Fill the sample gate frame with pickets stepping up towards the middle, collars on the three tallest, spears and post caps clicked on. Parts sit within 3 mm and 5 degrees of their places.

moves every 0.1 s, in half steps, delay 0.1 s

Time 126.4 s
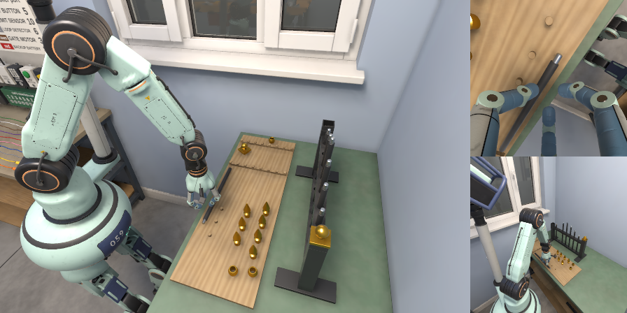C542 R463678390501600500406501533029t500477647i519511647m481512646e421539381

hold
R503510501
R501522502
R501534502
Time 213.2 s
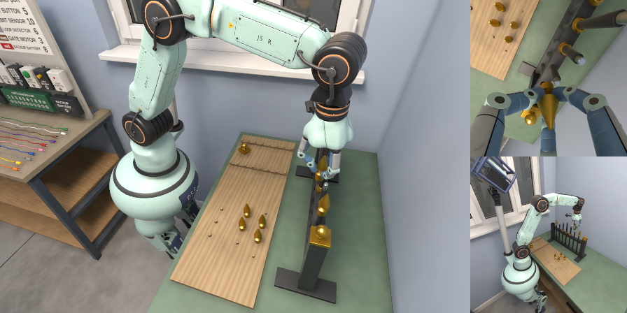C542 R544607355506600500595494468011t500486646i511507646m488507646e465535399

R511510499500500500500
R502508499
R500504500
hold
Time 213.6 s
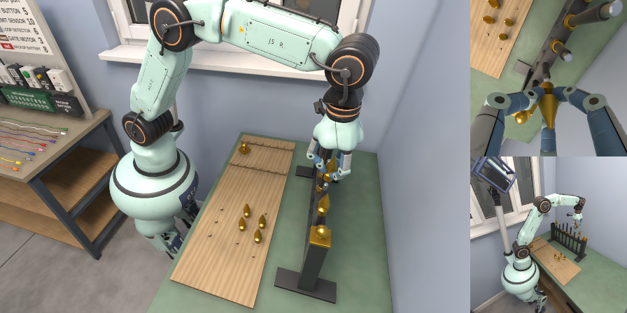C542 R547608355506600500595494469011t500486646i511507646m488507646e468537398

hold
R500502500
R500508500
R500512500
R501512502
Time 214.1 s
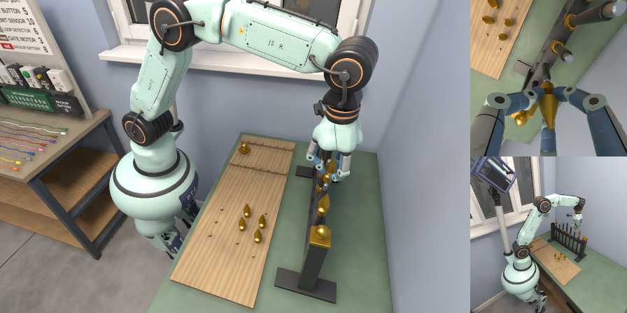C542 R547609355506600500595494469011t500486646i511507646m488507646e468537398

R501510502
R500510500498500501500
R500512500
R500512500
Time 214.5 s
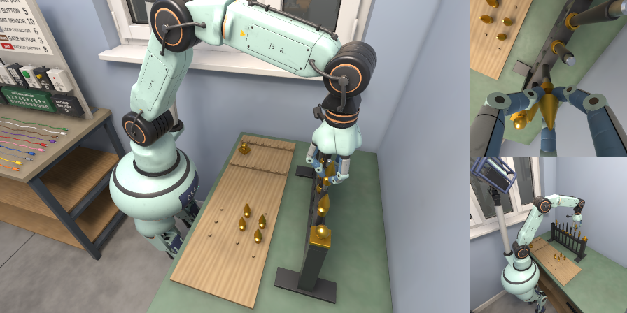C542 R548612355506600499595494469011t500486646i511507646m488507646e468537398

R500512500
R500510500
R498510501
R498512501
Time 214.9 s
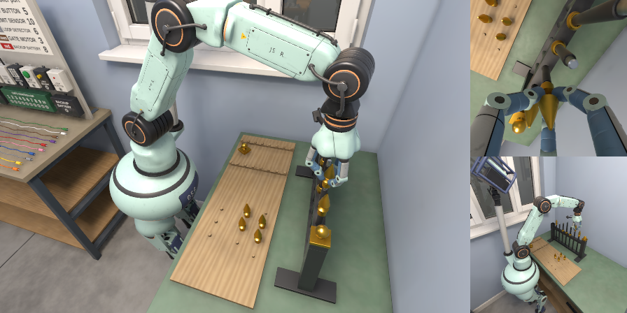C542 R548614355506600499595494469011t500486646i511507646m488507646e469537398

R500514500
R500516500
R500516500
R500518500
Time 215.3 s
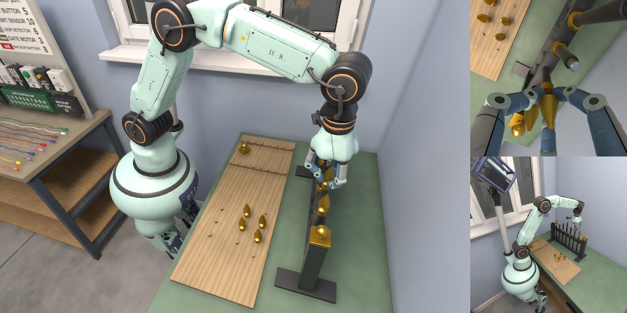C542 R547616355506600499595494469011t500486646i511507646m488507646e469537398

R500516500
R500514500
hold
Ri481488486m520489487
hold
R502512499t500507497i490494494m511494494
R502506499t500499500i500500501m500500501
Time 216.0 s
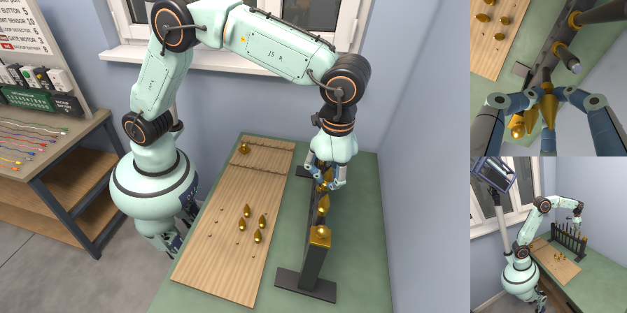C542 R547617355506600499595494469011t500486645i512507646m488507646e469537398

R500504500t500498500i502501500m498501500
Rt500496500i504502500m496502500
Rt500489501i510506500m490506500
Rt500487501i512506500m488506500
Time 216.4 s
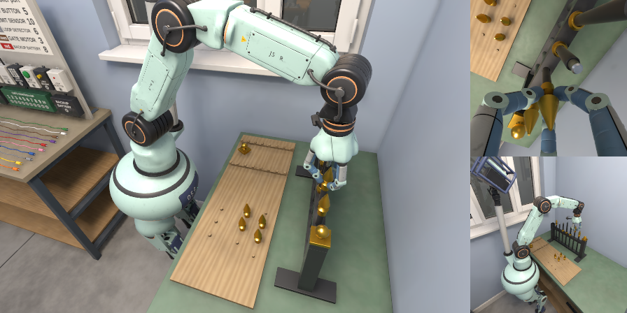C542 R547617355506600499595494469016t500484645i514508646m486508646e469538398

Rt500487501i509505500m489506500
Rt500497500i504502500m496502500
Rt500501500m500500501
Rt500503500i499499500
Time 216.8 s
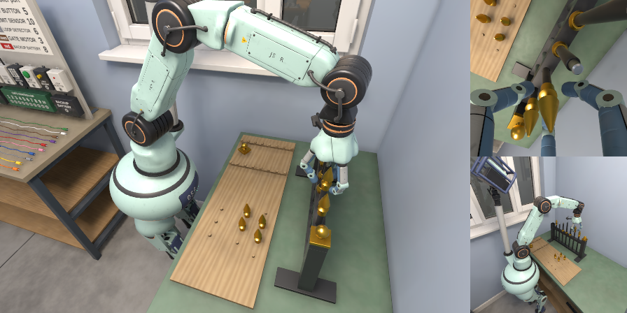C542 R547617355506600499595494469040t500471646i524514646m475514646e469538398

hold
R500494500
R500484500
R500468500
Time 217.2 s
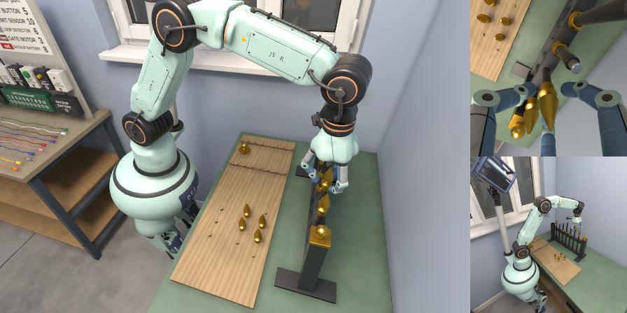C542 R547616355506600499595494469037t500474646i523513646m477513647e469538398

R502452499
R496442500502506499500
R487440505505514497500
R470460512512528493500
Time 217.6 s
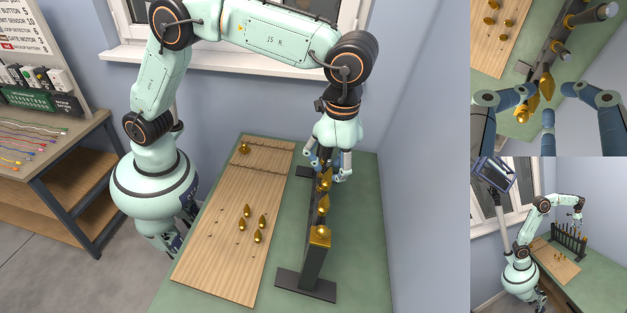C542 R547605355507600500594494466036t500474646i523513646m477513647e468536398

R450492521521546493500
R436528529526558497500
R434564538526564501500
R436590541524566505500
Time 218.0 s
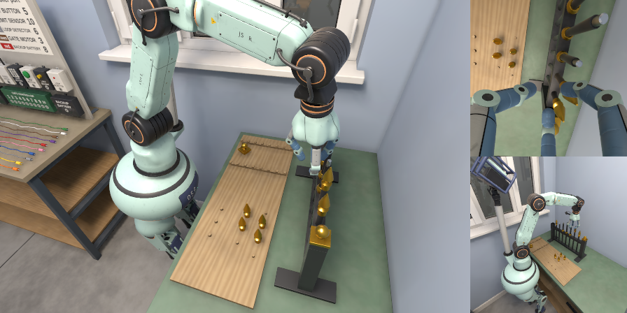C542 R536607361513599511575498434036t500474646i523513646m477513647e458531401

R437600543520566507500
R437604543518568508500
R437604543517570509500
R437602543515570510500
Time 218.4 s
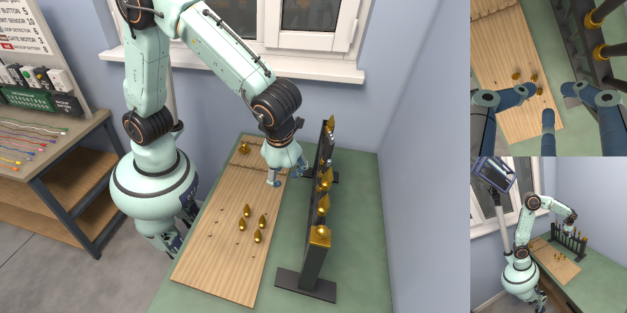C542 R522629371516597519533513406036t500474646i523513646m477513647e451527405

R435600544515572510500
R436598541511570512500
R436600541508570514500
R441598538504564516500
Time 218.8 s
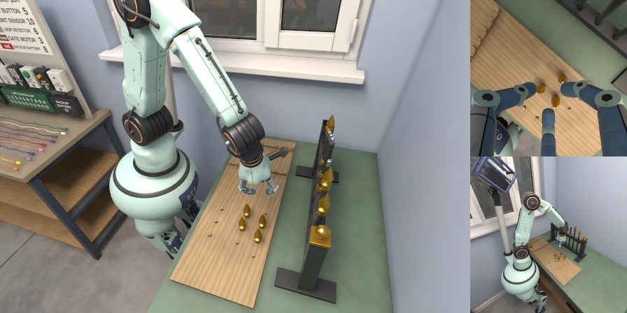C542 R508651380519596519478523405036t500474646i523513646m477513647e449527405

R452588529502554515500
R468572521500540512500
R484546509499522505500
R493524504
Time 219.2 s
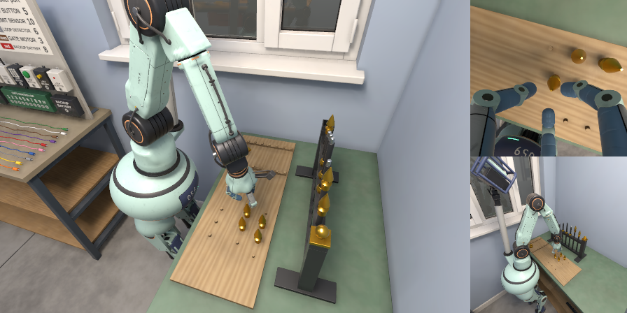C542 R499669385516598514444521420036t500474646i523513646m477513647e456530402

hold
R500500500500500500500
hold
hold
R500508500
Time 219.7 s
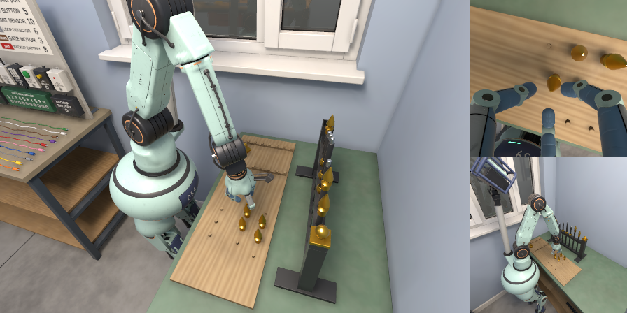C542 R499671386516598514442520421036t500474646i523513646m477513647e458531401

R500520500
R503532501
R502540499
R500542500
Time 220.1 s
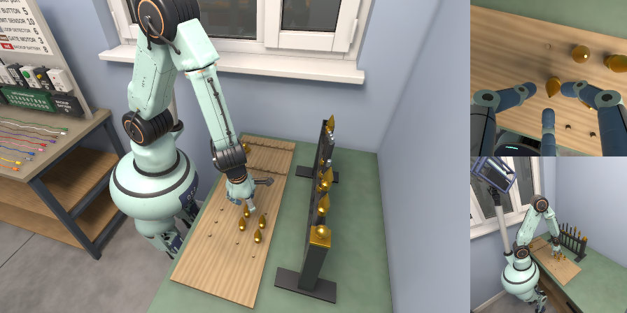C542 R499676386516598514442521421036t500474646i523513646m477513647e461533398

R500538500
R500534500
R498530501
R498522501
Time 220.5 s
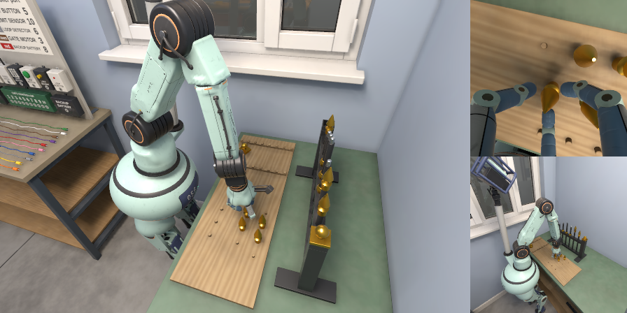C542 R499684386516598514442521421036t500474646i523513646m477513647e469539393

R500516500
hold
R500502500
hold
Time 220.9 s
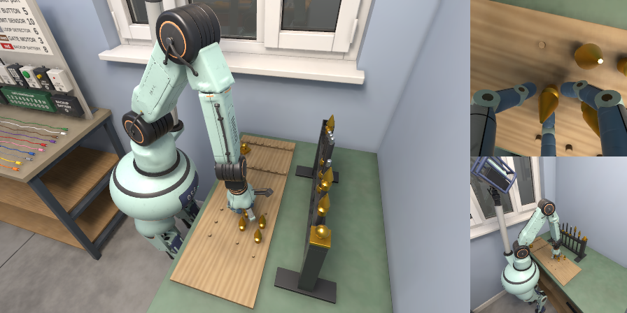C542 R499687386516598514443520421036t500474646i523513646m477513647e472541391

hold
Rt500504500i497498500m505497499
hold
Rt500504500i497498500m505497499
Rt500504500i497498500m504498500
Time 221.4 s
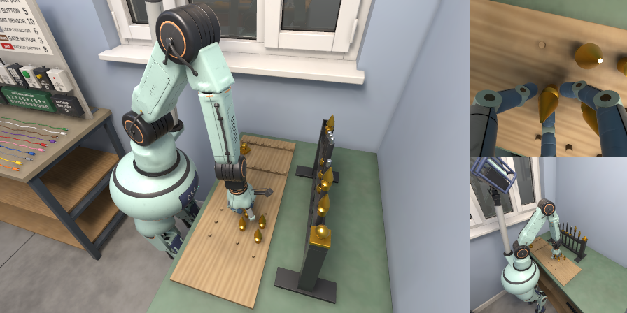C542 R499687386516598514442520421031t500477646i521512646m480511647e472541391

Rt500504500i497498500m504498500
Rt500504500i497498500m504498500
Rt500504500i496498500m504498500
Rt500505500m502499500
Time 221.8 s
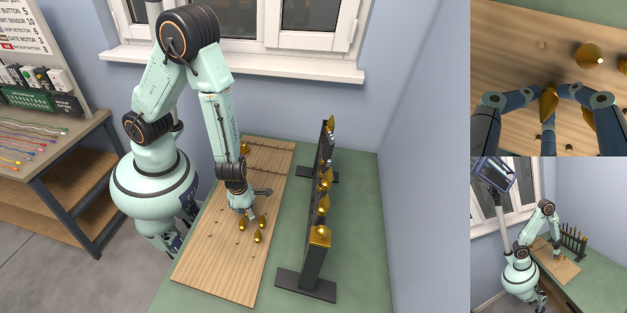C542 R499687386516598514443520421022t500481646i518510646m484509647e472541391

Rt500505500i496498500m499501500
Rt500503498i496498498m505497497
Rt500504497i493496496m508495496
Rt500505497i491495496m510494496
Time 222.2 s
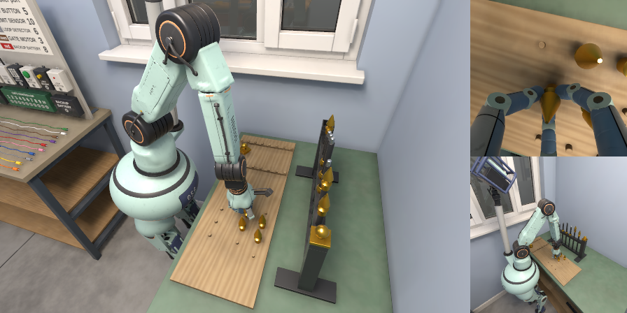C542 R499687386516598514443520421018t500485647i516509647m485509646e471541391

hold
Rt500506498i491495496m509497497
Rt500506498i490494495m510496496
Rt500507497i488494494m511496495
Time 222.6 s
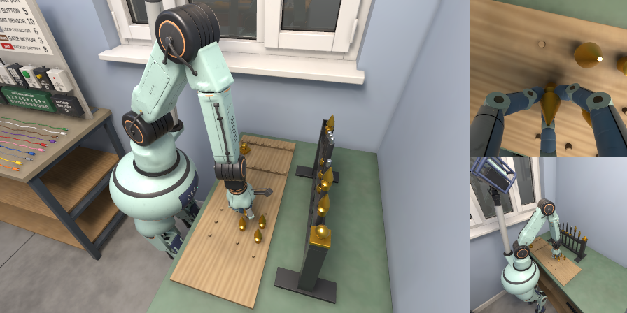C542 R498687386516598514443520421015t500485646i515508646m487507646e471541392

Rt500508496i487493493m512495494
R502498499i486492493m513494494
R503492501t500509496i485492492m514494493
R508478502501496497500t500509496i484491491m515493492
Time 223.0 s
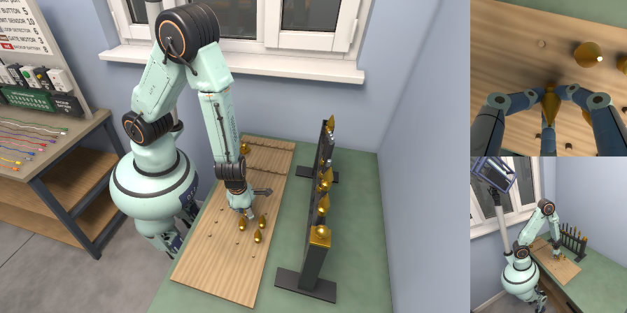C542 R498687386516598514443520421013t500487645i515508646m488507646e471541392

R514462504501492495500i483490490m517492491
R527440507504480491500t500510495i482488489m518491490
R540424514505462485500t500507497i485492492m514495493
R556412521504448484500t500507496i484492491m515494492
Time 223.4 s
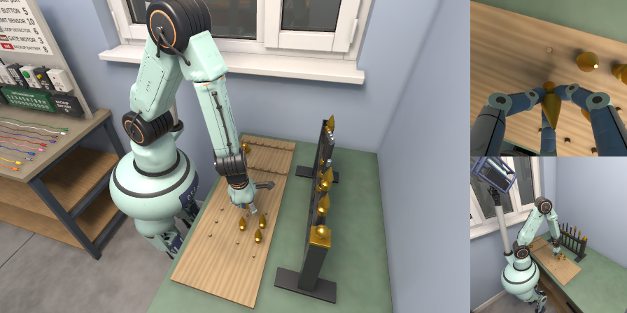C542 R502679387518597516450523417012t500488645i514508646m489506646e466536396

R570406527504438482500t500509495i481491489m517493490
R579400529502430483500t500511495i479490488m519492489
R580402528497428486500t500511494i479489487m520492488
R583400529492428486500
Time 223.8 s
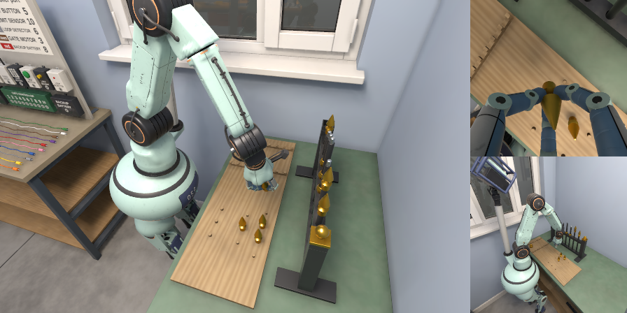C542 R516658392520594527494528404011t500488645i514508646m489506646e457530404

R581400530489430488500i479490487
R580398531486432492500
R578398532485434495500
R578398532483436494500
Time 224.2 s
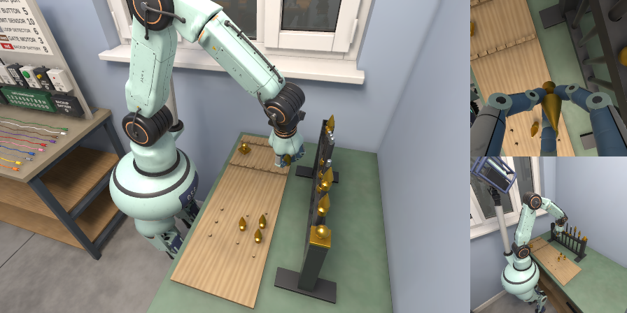C542 R533636399513595527547518413011t500489645i514508646m489506646e457529409

R580400531480440493500
R580406528477444492500
R583418524474446494500
R577442518475452496500
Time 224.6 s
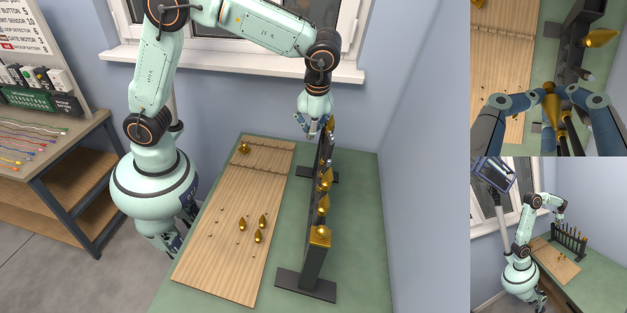C542 R550614405507599516581504442011t500489645i514508646m489507646e463531412

R562476513477462497500t500509496i478490487m521493488
R542500509483474498500
R518514504493488499500t500507497i481492489m518495490
R505514501497496499500t500506497i483493490m516496491
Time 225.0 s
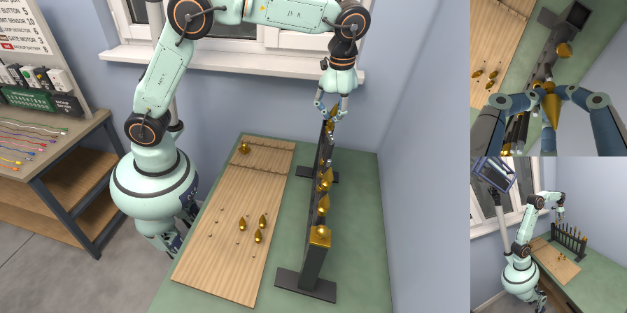C542 R563606408506600500595495468011t500488645i515508646m489507646e473536415

Rt500505498i483494491m515496492
R500502500i482493490
hold
hold
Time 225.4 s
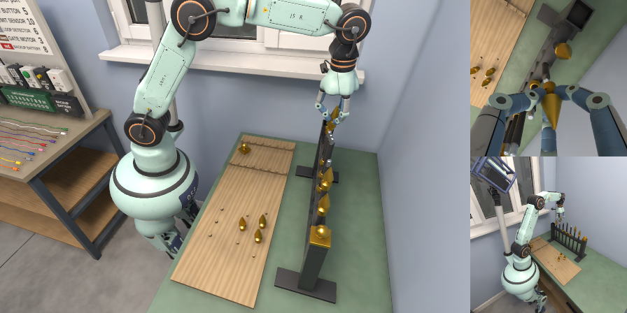C542 R564608408506600499595494470012t500488645i515508646m489507646e474537416

R499502498
R497506499
R497510499
R497510499t501504498i481493489
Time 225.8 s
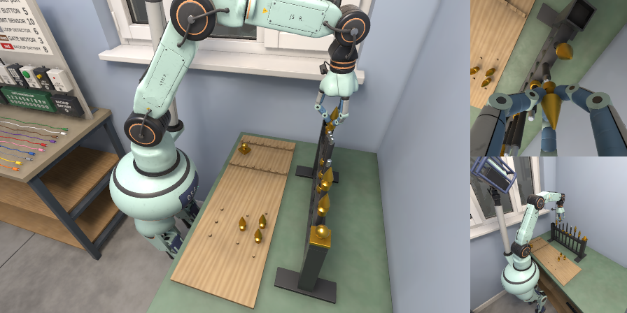C542 R564609408506600499595494470012t500488645i515508646m489507646e473537416

R497510499499500498500
R497510499
R498510501
R498512501
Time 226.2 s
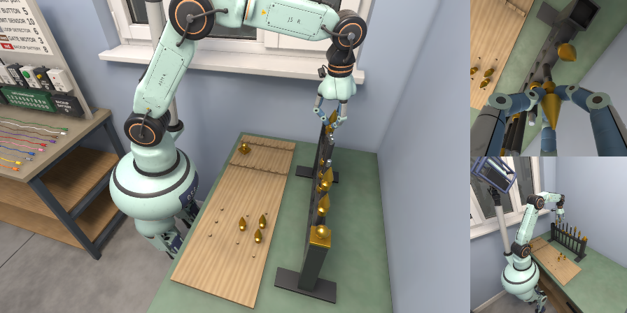C542 R563612407507600499595493470012t500488645i514508646m489507646e473536416

R500512500
R500510500
R500510500
R500512500
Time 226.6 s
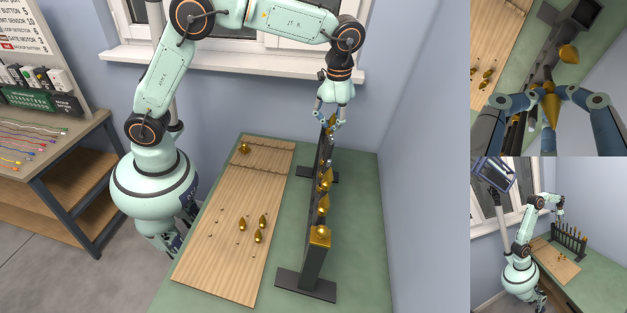C542 R563614408507600499595493470012t500488645i514508646m489507646e473537416

R500514500i480493489m517497491
R500514500t501506497i478492487m519496490
R500514500t501509496i477491486m522494488
R500518500t501508496m522494487
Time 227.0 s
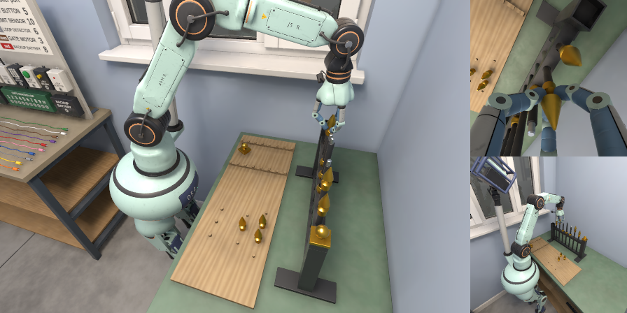C542 R563616408507600499595493470012t500488645i514508646m489507646e473537416

R500520500t501508496
hold
hold
R500508500t500504498i486495493m512496494
R500504500t500501500i498499500m501500500
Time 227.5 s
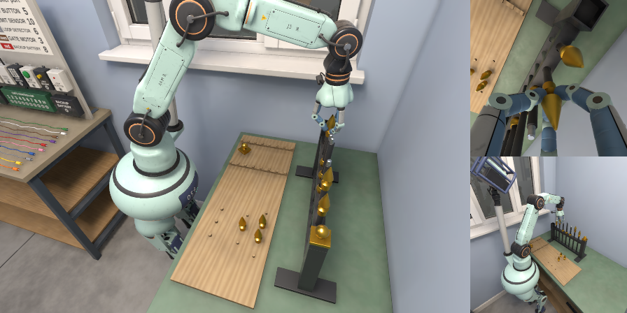C542 R563617408508600499595492470011t500489645i515508646m489507646e473537416

Rt500498500i502501500m498501500
Rt500496500i504502500m496502500
Rt500489500i508505500m490505500
Rt500485501i510506500m487507500
Rt500486502i510506501m490506501
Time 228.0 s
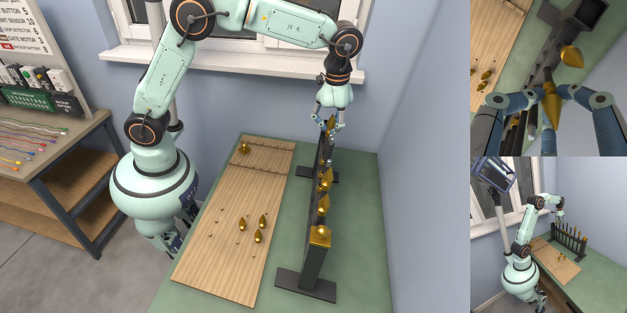C542 R563617408507600499595493470019t500484645i518510646m486509646e473537416

Rt500494501i503502500m495503500
Rt500499501i499499501m499500501
Ri497498500
R500498500i498499500
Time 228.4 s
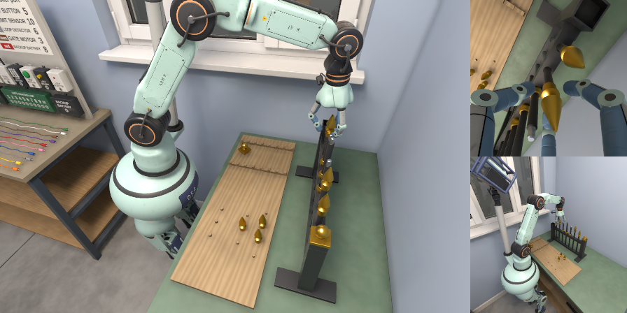C542 R563617408507600499595493470040t500472646i525515647m476514646e473537416

R500490500
R500478500
R500460500
R500446500
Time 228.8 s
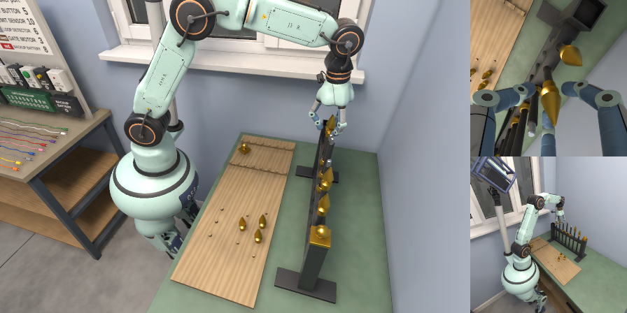C542 R563615408507600499595493470038t500473647i523513647m476513647e473537416

R494438494501504502500
R485438486504508507500
R464458470506514519500
R446486457510516529500
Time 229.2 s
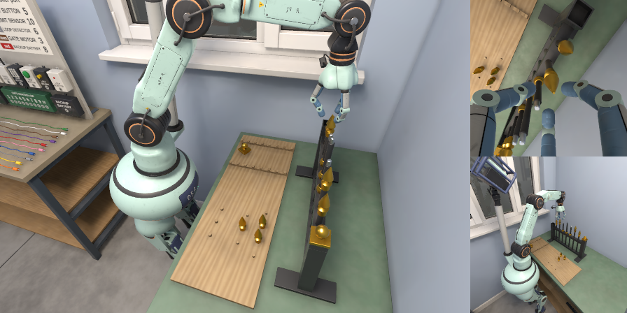C542 R561602406505600500594495467038t500473647i523514647m477513647e471536415

R434524452508512530500
R430556450504504523500
R437584453498494504500
R450602457494488485500
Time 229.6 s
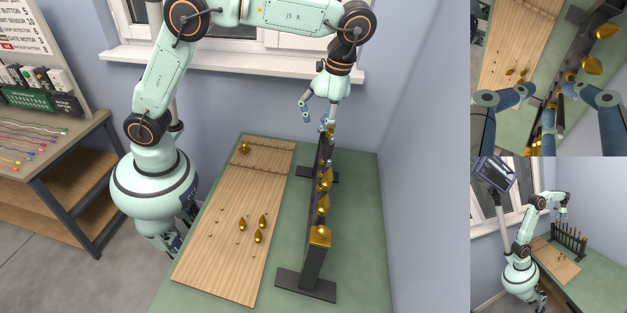C542 R547606396486599506590515460038t500473647i523514647m476513647e471536411

R464608456490486474500
R473612453487488468500
R478612453488494470500
R475608452491500475500
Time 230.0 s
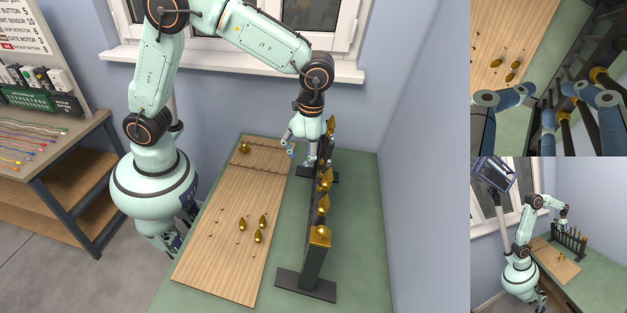C542 R539630386503600498595497468038t500473647i523514647m476513647e462531410

R460604454494504485500
R444596458498506497500
R426586471503502510500
R413572485505496518500
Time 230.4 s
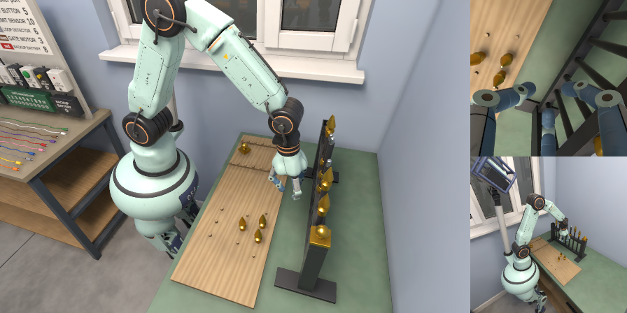C542 R531652376513599494593486467038t500473647i523514647m476513647e463532405

R417564496505492518500
R436554500505492513500
R462542501505494509500
R484526500
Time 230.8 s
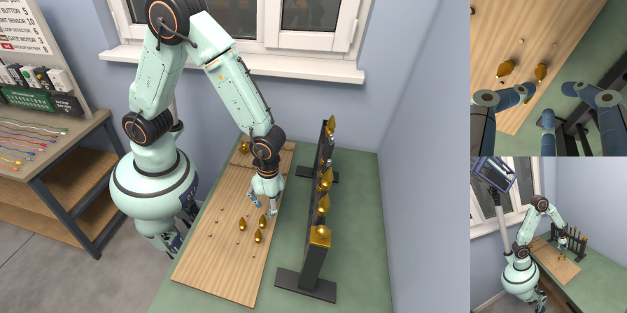C542 R514667374502600499596498471038t500473647i523514647m476513647e466535400

R496512500
hold
hold
hold
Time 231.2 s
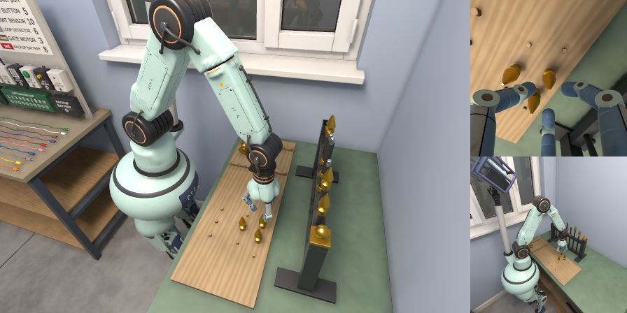C542 R511671374500600500596500472038t500473647i523514647m476513647e468536399

R500508500t500501500i499499500m502499500
R500520500m501500500
R502532499
R502542499
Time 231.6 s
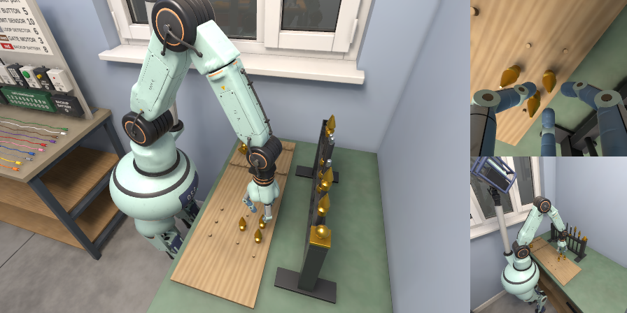C542 R511673374500600500596500472036t500474647i523513647m478513647e469537398

R503542501
R501538502
R500534500
R498530501
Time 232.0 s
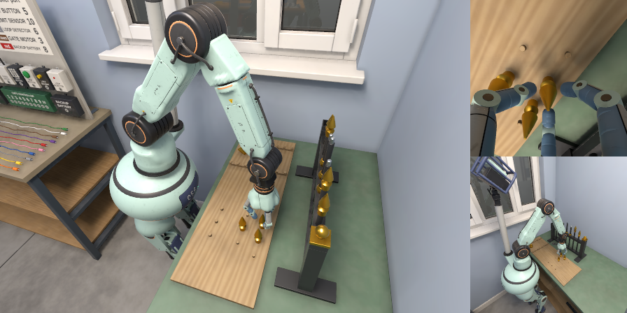C542 R512682374500600500596500472036t500474647i522513647m478513647e475542395

R500524500
R500516500
R500508500
hold
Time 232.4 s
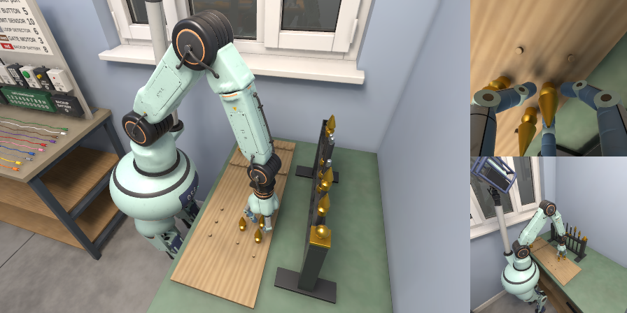C542 R512687374500600500596500472036t500474647i522513647m478513647e478546393

hold
Rt500505500i496498500m505497500
hold
Rt500505500i496498500
Rt500505500i496498500m505497500
